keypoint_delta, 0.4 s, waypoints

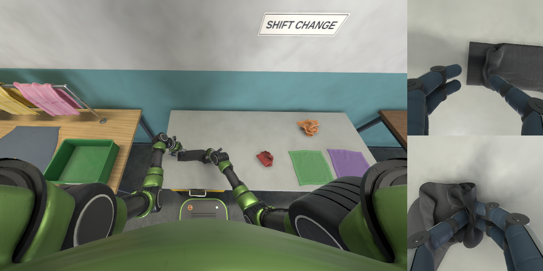R 46 969 351, -6 100 8, 59 10 -80, 2, tips 0 -15 144, 12 4 147, -12 3 147. L -188 938 384, 0 100 0, 100 0 8, 36, tips 0 27 145, 12 -26 146, -12 -26 146. Base. Head 0 60. Camera 1796, 0 87 50, 100 0 0

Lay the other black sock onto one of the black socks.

R465460526520503470522498485t500530483i500475484m500474484 L500500500505500500496500500t500500500i500499500m500500500 B500500500
